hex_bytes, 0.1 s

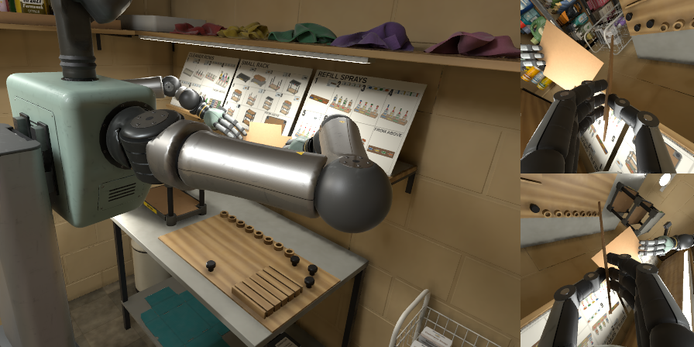R 106 333 950, -28 50 82, -79 -61 10, 0, tips 0 -9 144, 23 7 147, 0 7 146, -23 7 146. L -56 349 1212, 81 48 -32, -3 59 80, 0, tips 0 8 145, 23 -9 146, 0 -8 146, -23 -7 146. Base. Camera 1619, 2 37 93, 100 -6 0

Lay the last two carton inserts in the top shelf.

7DF81D7E9800800800FFF8008008008008008008008008008008008007DF7E37E8800800800FFF800800800800800800800800800800800800800800800
